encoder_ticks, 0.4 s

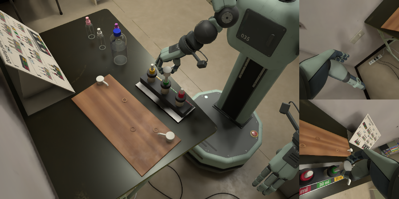R joints 150 3 49 133 66 -14 67, 400 -155 169, 2 -2 -100, 67 -75 3, 23, tips 13 22 104, 20 57 105, 6 57 105, -8 36 47. L joints 151 55 43 119 60 1 -32, 486 282 215, 0 0 -100, -100 0 0, 81, tips 13 10 103, 18 -89 104, 3 -89 105, -11 -90 102. Torso joints 631. Base. Camera 845 209 827, -39 -40 -83, -73 69 1
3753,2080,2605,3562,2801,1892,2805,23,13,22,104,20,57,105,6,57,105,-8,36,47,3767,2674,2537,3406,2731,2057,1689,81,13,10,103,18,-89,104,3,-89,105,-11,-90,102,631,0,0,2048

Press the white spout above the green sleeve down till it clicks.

3721,2068,2592,3576,2789,1943,2818,8,13,29,103,20,52,104,5,54,104,-8,36,47,3767,2674,2537,3406,2731,2057,1690,81,13,10,103,18,-89,104,3,-89,105,-11,-90,102,631,0,0,2048
